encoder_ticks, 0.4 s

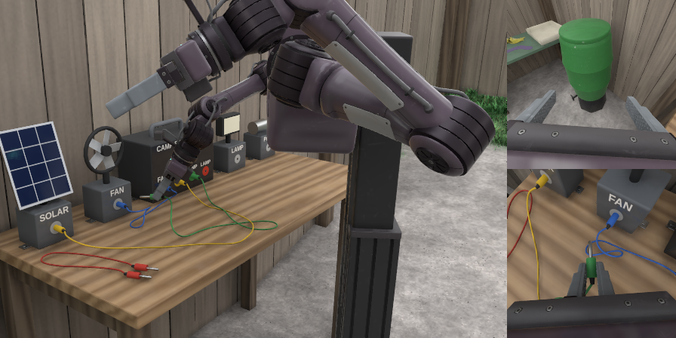R joints 34 65 -66 124 -37 -51 -75, 446 -196 100, 55 6 -83, 12 -99 1, 15. L joints 107 140 -54 141 -73 7 -75, 309 508 496, 82 28 -50, 25 -96 -14, 110. Torso joints 782. Base. Camera 91 1188 635, 6 -95 -31, -100 -7 2
2435,2792,1293,3454,1631,1473,1198,15,3263,3636,1430,3650,1223,2125,1197,110,782,0,0,2048

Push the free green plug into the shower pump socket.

2434,2792,1293,3456,1632,1472,1197,0,3264,3638,1429,3650,1223,2125,1195,110,782,-20,-72,1911
